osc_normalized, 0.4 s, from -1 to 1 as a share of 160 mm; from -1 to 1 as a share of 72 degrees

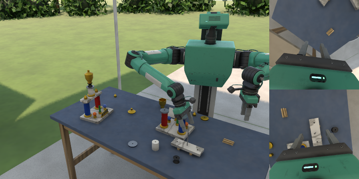R 650 -63 162, 13 40 -91, 95 -32 0, 82. L 655 203 273, 0 0 -100, -98 -20 0, 44. Base. Camera 1739 16 869, -86 -30 -42, -32 95 -3

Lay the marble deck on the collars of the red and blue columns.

[-0.006, 0.000, -0.113, 0.000, 0.000, 0.000, -0.49, 0.000, 0.000, 0.000, 0.000, 0.000, 0.000, 0.21, 0.000, 0.000, 0.000]
